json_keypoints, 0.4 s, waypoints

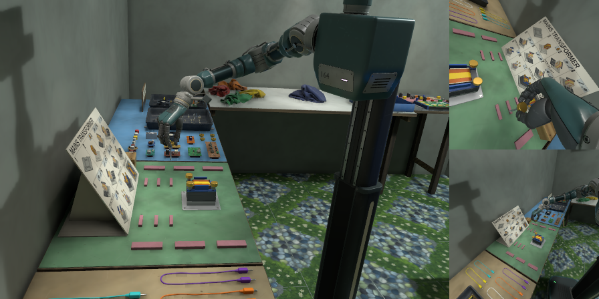R 412 -429 161, 0 -1 -100, 94 34 0, 17, tips 15 30 124, 23 60 125, 6 63 125, -10 43 56, -22 42 51. Base. Camera 898 802 644, -47 -81 -35, -88 48 7
{"arm": {"points": [411.5, -427.8, 281.3, 394.5, -435.4, 161.3, 429.1, -423.1, 161.2], "thumb": [15.0, 29.6, 124.2], "index": [23.4, 60.3, 125.2], "middle": [5.7, 62.6, 125.2], "ring": [-10.0, 43.1, 55.6], "little": [-21.9, 42.0, 50.8]}, "base": [0.0, 0.0, 0.000]}

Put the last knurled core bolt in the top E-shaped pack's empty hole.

{"arm": {"points": [350.8, -327.8, 278.8, 343.6, -337.1, 158.9, 357.3, -319.5, 158.8], "thumb": [15.4, 43.5, 120.1], "index": [22.5, 55.0, 123.5], "middle": [5.5, 53.8, 121.5], "ring": [-10.1, 43.4, 55.4], "little": [-21.2, 41.2, 51.4]}, "base": [-0.1, -0.1, 0.000]}
